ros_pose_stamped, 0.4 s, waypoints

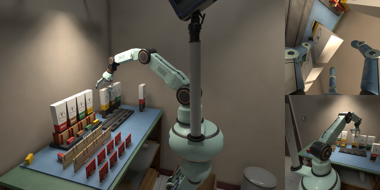R 707 -244 282, 44 0 -90, 90 0 44, 108, tips 0 -62 147, 54 31 147, -54 31 147. Base. Camera -99 1122 693, 31 -91 -29, -95 -32 1
pose: {position: {x: 0.7075, y: -0.2444, z: 0.2824}, orientation: {x: 0.688, y: 0.690, z: 0.158, w: 0.161}}
gripper: {position: 0.1082}
thumb: {thumb_x: 0.0000, thumb_y: -0.0621, thumb_z: 0.1469}
index: {index_x: 0.0538, index_y: 0.0310, index_z: 0.1470}
middle: {middle_x: -0.0538, middle_y: 0.0310, middle_z: 0.1470}
base: {forward: 0.0000, left: 0.0000, turn_left: 0.000}

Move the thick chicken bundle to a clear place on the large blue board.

pose: {position: {x: 0.7109, y: -0.2451, z: 0.2679}, orientation: {x: 0.688, y: 0.689, z: 0.160, w: 0.160}}
gripper: {position: 0.0962}
thumb: {thumb_x: 0.0000, thumb_y: -0.0531, thumb_z: 0.1469}
index: {index_x: 0.0473, index_y: 0.0275, index_z: 0.1470}
middle: {middle_x: -0.0473, middle_y: 0.0275, middle_z: 0.1470}
base: {forward: -0.0002, left: -0.0001, turn_left: 0.000}
